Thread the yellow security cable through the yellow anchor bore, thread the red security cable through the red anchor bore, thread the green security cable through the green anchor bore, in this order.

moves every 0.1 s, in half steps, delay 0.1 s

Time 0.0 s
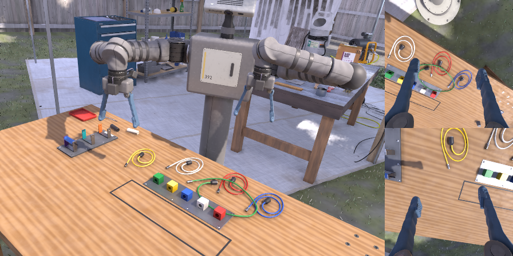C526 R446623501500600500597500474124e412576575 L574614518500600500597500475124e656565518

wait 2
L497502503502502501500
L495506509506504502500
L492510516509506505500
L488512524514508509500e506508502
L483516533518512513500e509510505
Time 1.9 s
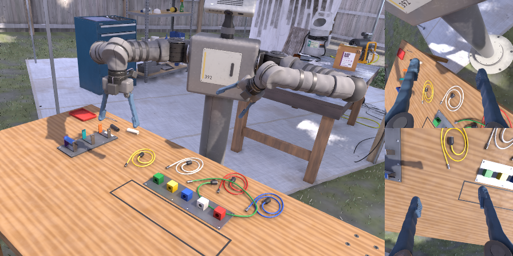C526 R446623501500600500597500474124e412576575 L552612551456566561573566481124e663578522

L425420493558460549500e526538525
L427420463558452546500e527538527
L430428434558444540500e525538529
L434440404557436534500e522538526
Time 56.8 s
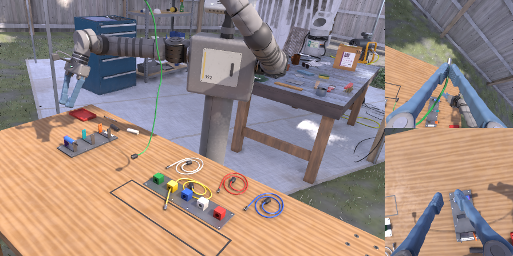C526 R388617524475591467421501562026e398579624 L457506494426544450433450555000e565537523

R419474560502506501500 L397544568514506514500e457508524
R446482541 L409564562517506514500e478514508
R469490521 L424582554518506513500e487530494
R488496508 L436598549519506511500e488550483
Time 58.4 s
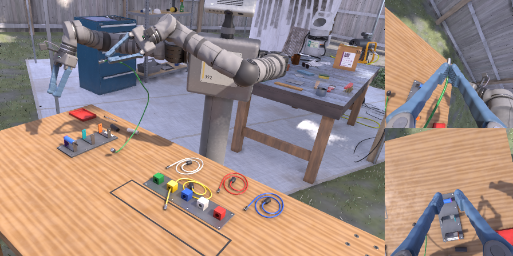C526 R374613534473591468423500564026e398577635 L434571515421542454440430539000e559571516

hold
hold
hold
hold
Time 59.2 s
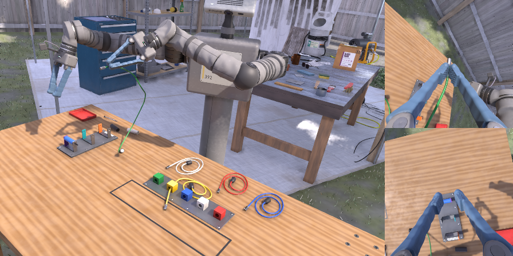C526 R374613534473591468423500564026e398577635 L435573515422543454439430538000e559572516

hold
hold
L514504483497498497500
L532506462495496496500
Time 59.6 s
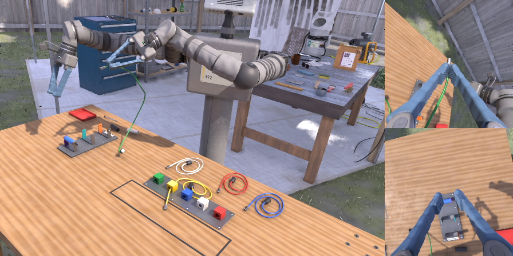C526 R374613534473591468423500564026e398577635 L435573515422543454439431538000e559572516

L555510434495492493500
L572512417495490491500
L581514406495490488500
L585516401496490486500
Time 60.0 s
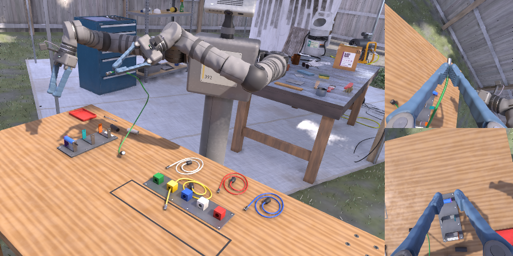C526 R374613534473591468423500564026e398577635 L446575502427545448434435538000e569573511

L586520403496490486500
L586528405496490486500
L586544413494490485500
L584562424496490483500
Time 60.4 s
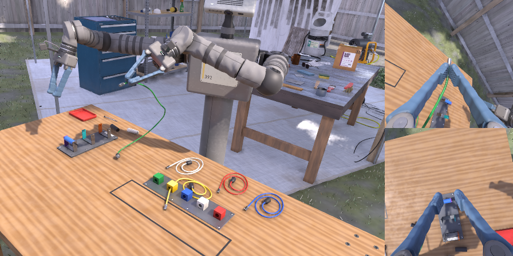C526 R374613534473591468423500564026e398577635 L460580485434549443427442535000e581574506

L575582440496490483500
L568596455497490485500
L560608472497492487500e544556495
L555614481497492487500e539562496
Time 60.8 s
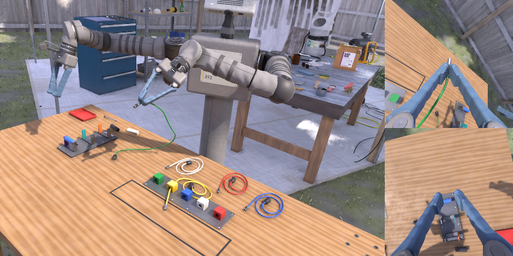C526 R374613534473591468423500564026e398577635 L473595476441553438420449533000e591581504

L550616487497494487500
L548614493497496487500
L545612499497496485500
L542610509497498485500
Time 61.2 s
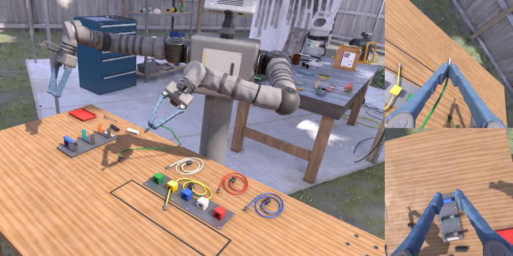C526 R374613534473591468423500564026e398577635 L480613475446555436416455531000e596589504

L537604521496502483500
L533600530494506485500
L529592537494508485500
L525588545494510485500
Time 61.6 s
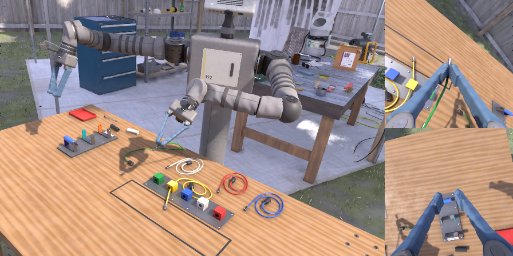C526 R374613534473591468423500564026e398577635 L487633479451558435413465535000e601599505

L522584549493512484500
L522582549493512484500
L522582549493512484500
L522580549494512485500
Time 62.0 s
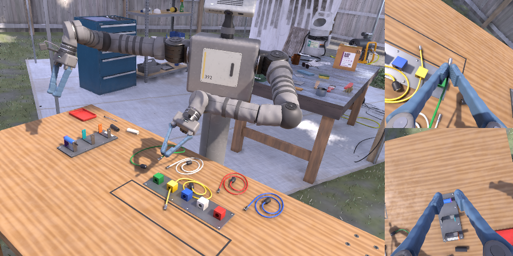C526 R374613534473591468423500564026e398577635 L491647487452560436413475542000e603605507

L520582551494512485500
L519580547493512484500
L515574541493514484500
L510566532493514484500
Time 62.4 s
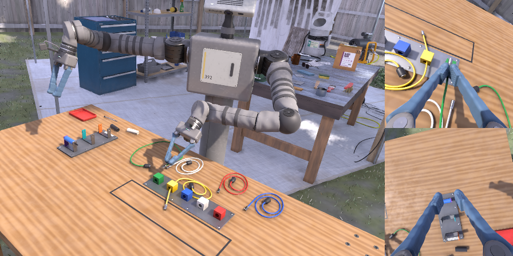C526 R374613534473591468423500564026e398577635 L495661495453561437415485550000e604611509

L506556521494514482500
L501548514494514482500
L498540509494514485500
L499536507496512486500
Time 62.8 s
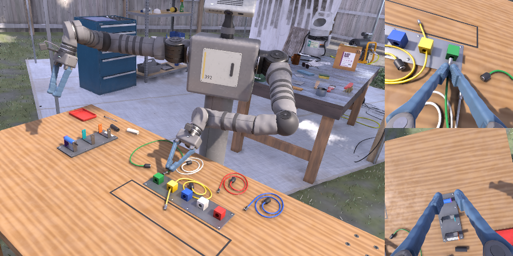C526 R374613534473591468423500564026e398577635 L495670498454564438418496557000e602613510

L499524504
L500512503498504496500
L500504500
hold
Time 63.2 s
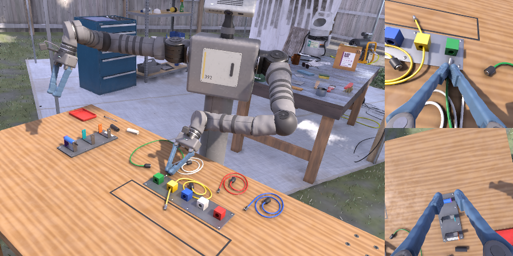C526 R374613534473591468423500564026e398577635 L495673499454564439420500560000e602613510

hold
hold
hold
hold
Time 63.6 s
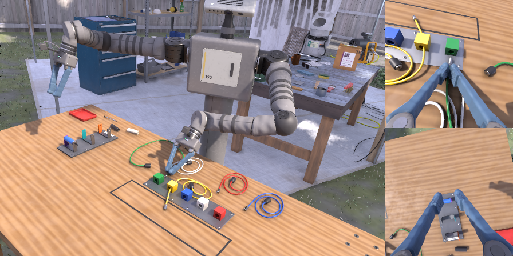C526 R374613534473591468423500564026e398577635 L495673499454564439420500560000e602613510

L500502500500500500522
hold
hold
L500500500
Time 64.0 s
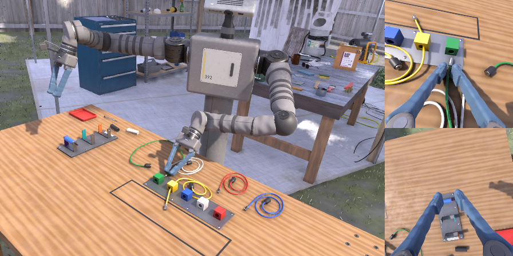C526 R374613534473591468423500564026e398577635 L495673499454564439420500560022e602613510

L500494500
L502472504
L509446508
L528422510501496498500
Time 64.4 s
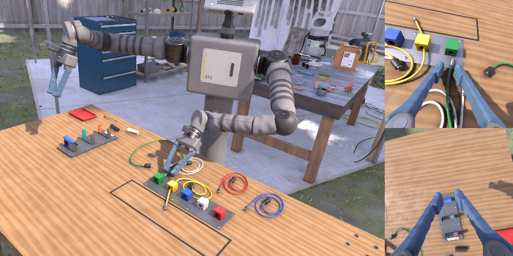C526 R374613534473591468423500564026e398577635 L496669499454564439420500560022e602612509

L554414511503492497492
L587434505507486495500e557460488
L615462499508482494500
L633488493511478493500
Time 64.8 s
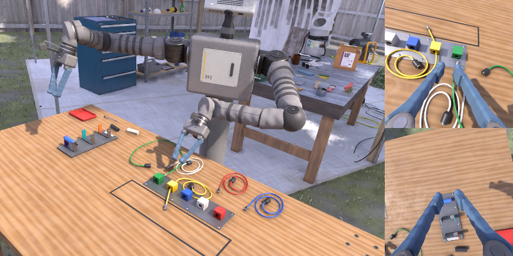C526 R374613534473591468423500564026e398577635 L506658501458566438417500556014e607607507

L640502494512478492500
L643508494512476492500
L643510491512476492500
L637520489512476495500
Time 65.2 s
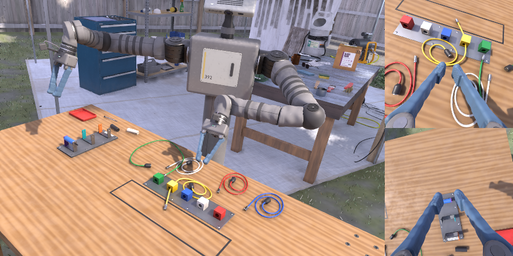C526 R374613534473591468423500564026e398577635 L532658499470572438410500544014e630603509

L624534489512478495500
L588550488
L550556487505492497500
L519544490
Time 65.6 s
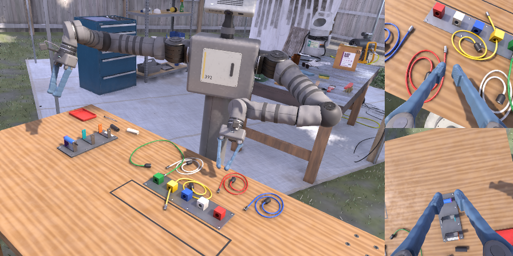C526 R374613534473591468423500564026e398577635 L548663497477576440406499535014e642602514

L507524495
hold
hold
hold
L493504484496496502500
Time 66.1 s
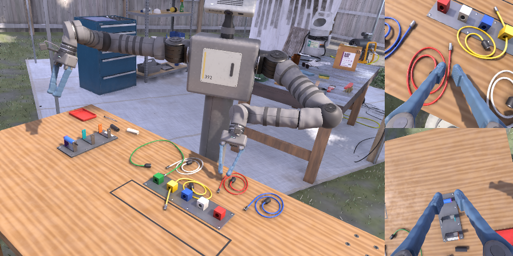C526 R374613534473591468423500564026e398577635 L550668496478577440406500534014e645604515

L487508469490492502500
L480512455487490503500
L478514451487490503500
L480518452489492504500
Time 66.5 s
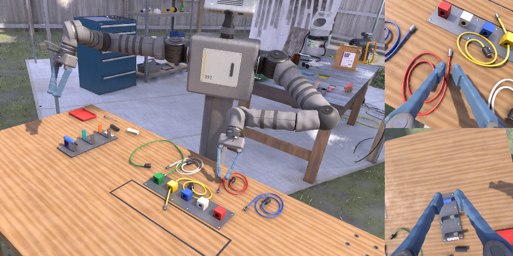C526 R374613534473591468423500564026e398577635 L547670489480573434404500530014e640607514

L484522460490494502500
L489526473493496502500
L493524486
L499518494
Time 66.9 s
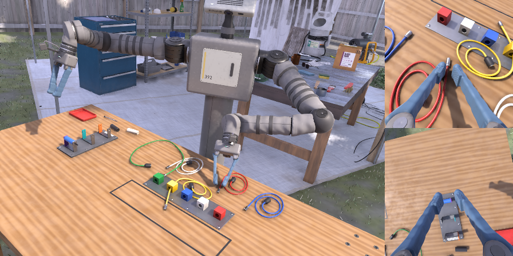C526 R374613534473591468423500564026e398577635 L545673484481570431404500527014e638609514

hold
L501508498500500500493
L501508498500500500493
L501508498500500500493
hold
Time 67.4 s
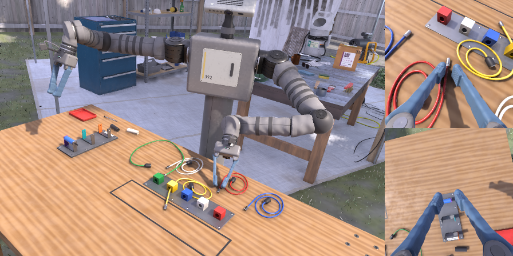C526 R374613534473591468423500564026e398577635 L545674484481569430404500527014e637610515

L501506498501500498495
hold
hold
hold
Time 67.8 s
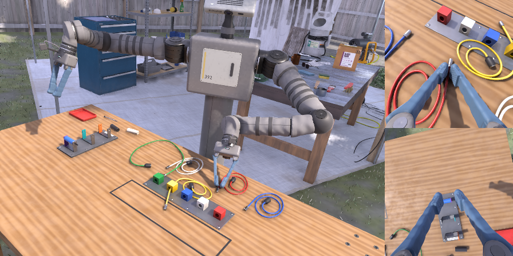C526 R374613534473591468423500564026e398577635 L545674484481569431404500527004e637610514

hold
L501506498
hold
hold
L501484498e501484496
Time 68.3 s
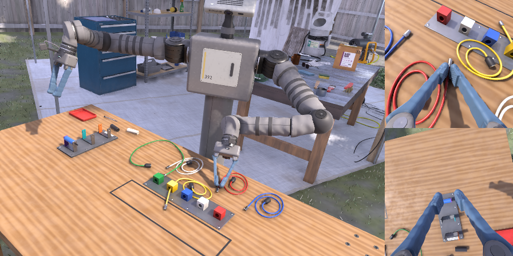C526 R374613534473591468423500564026e398577635 L545674484481569431404500527002e637610514

L501456498
L501416498
L500388500
L500372500
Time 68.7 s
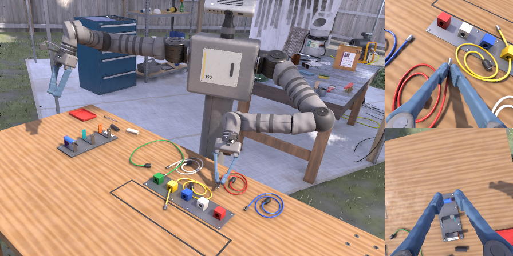C526 R374613534473591468423500564026e398577635 L545668484481570431404500527002e638607513

L500364500
L498362499
L497362495500500500500
L485370480497508500500
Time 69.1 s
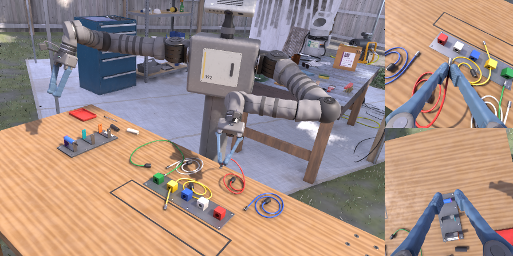C526 R374613534473591468423500564026e398577635 L545642484481570431404500527002e638592510

L469384459496520502500
L449418429492534504500
L435454409489546507500e527502512
L436500402486548507500
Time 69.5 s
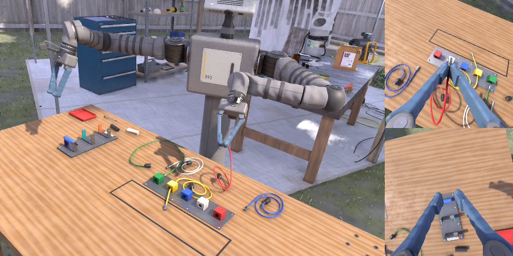C526 R374613534473591468423500564026e398577635 L540625478474568432407500536002e639584509

L446540408487544510500
L470578433489532507500
L496602458
L519612477
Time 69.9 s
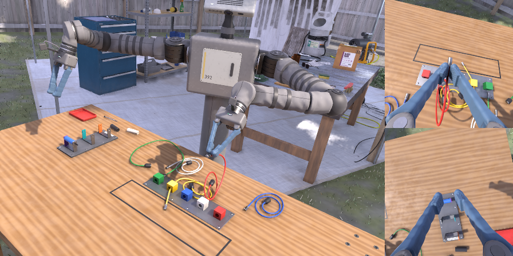C526 R374613534473591468423500564026e398577635 L530631461454563437419500559002e643593512

L534614484
L547608481
L554600482
L557590485
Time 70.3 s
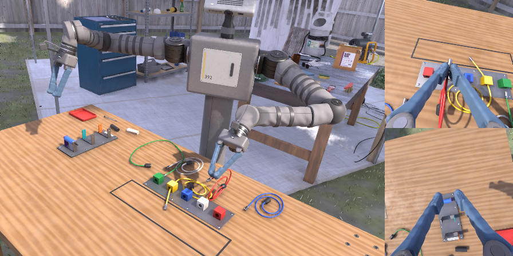C526 R374613534473591468423500564026e398577635 L536649458453562437420500560002e649602517

L557582490
L556574495
L552568497
L538558495
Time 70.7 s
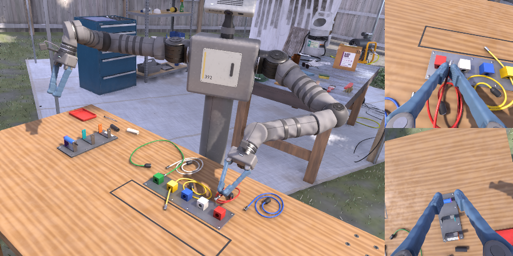C526 R374613534473591468423500564026e398577635 L546664456453562437420500560002e655606522

L522548492
L509528492
L504514495
hold
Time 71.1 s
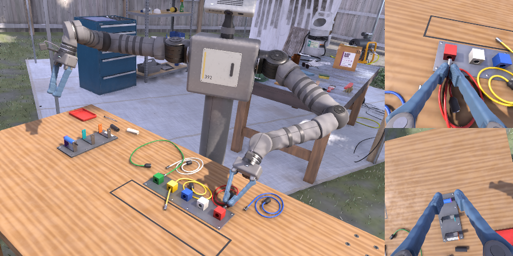C526 R374613534473591468423500564026e398577635 L549671455453562437420500560002e656608524

hold
hold
L495498496
L492498491
L489496485497500503500
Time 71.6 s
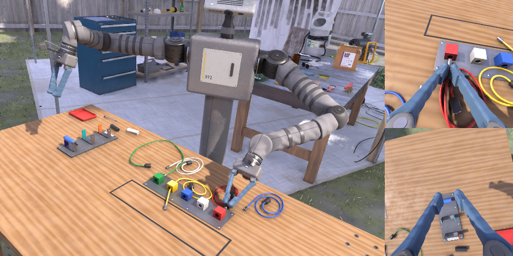C526 R374613534473591468423500564026e398577635 L549671455453562437420500560002e656609524

L489498485493500505500
L489498485487500510500
L489498485481500513500
L489498485479500516500
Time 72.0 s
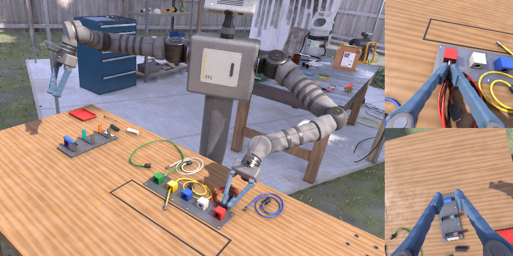C526 R374613534473591468423500564026e398577635 L547671452451557434420500560002e654612524

L490496484477500518500
L492496485477500518500
L492496488479500516518
hold
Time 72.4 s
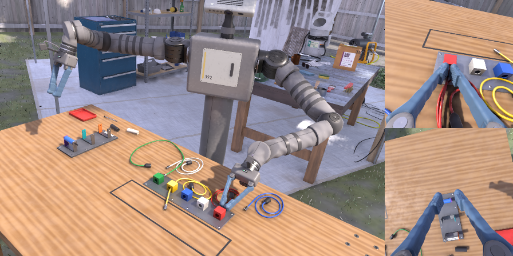C526 R374613534473591468423500564026e398577635 L545670449445543428420500560002e654620529

L497500497
L498500499496500502500
hold
L505500494
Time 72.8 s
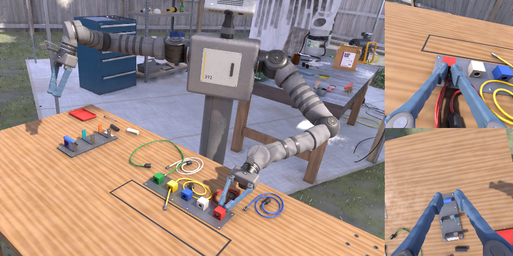C526 R374613534473591468423500564026e398577635 L544670450444538427421500561018e654623531

L506498492501500498500
L510488498508498494500
L514480512516500487516
L527482533524500484500
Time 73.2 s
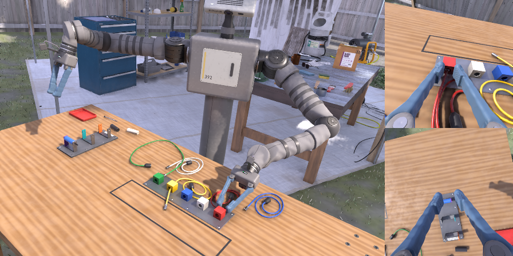C526 R374613534473591468423500564026e398577635 L545669449445540427420500560026e655619529

L542492550528500479500
L549502554528500479500
L544506550525500482500
L529506534517500488500
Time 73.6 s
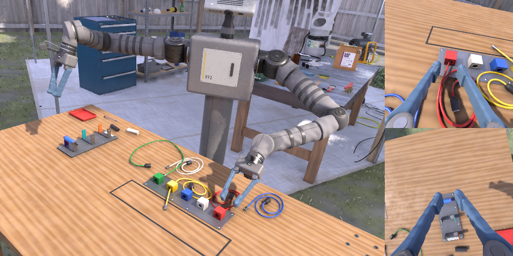C526 R374613534473591468423500564026e398577635 L552667457450556434420500560036e661608527

hold
hold
hold
hold
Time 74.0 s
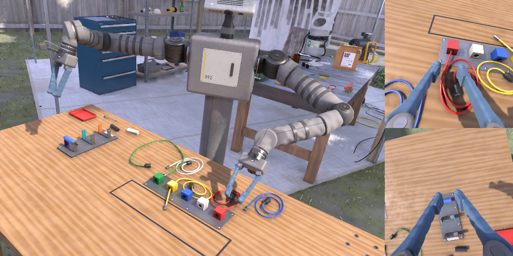C526 R374613534473591468423500564026e398577635 L555668460453561437420500560036e662606527

L505508488500500500481
L507518480
L505526478
L502528488
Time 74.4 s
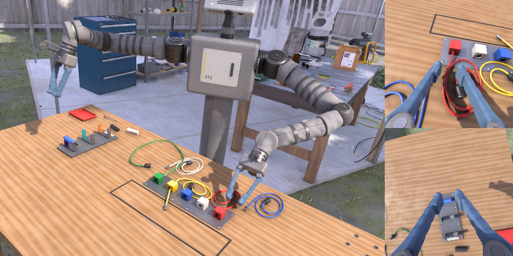C526 R374613534473591468423500564026e398577635 L555670457453561437420500560017e661607527

L501520496
hold
hold
L500502500500500500483
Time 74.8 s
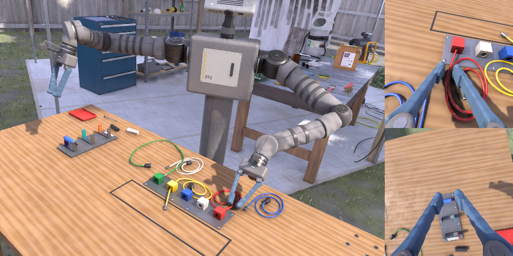C526 R374613534473591468423500564026e398577635 L556672457453561437420500560017e661608527

hold
hold
hold
hold
hold
